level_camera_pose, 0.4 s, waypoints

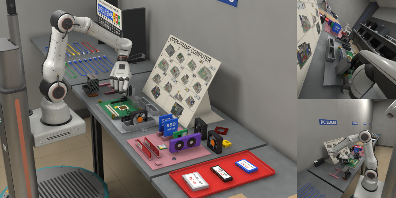R -129 1062 2307, 0 99 -17, -7 -17 -98, 6, tips 25 46 154, 25 84 156, 9 63 99, -14 59 88, -31 59 79. Base. Camera 1888, 0 42 91, 100 0 0
R468766827500599483493483402006t500500500i500500500m500500500r500500500l500500500 B500500500

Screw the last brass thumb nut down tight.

R468766827499599483493483402000t485506500i514495500
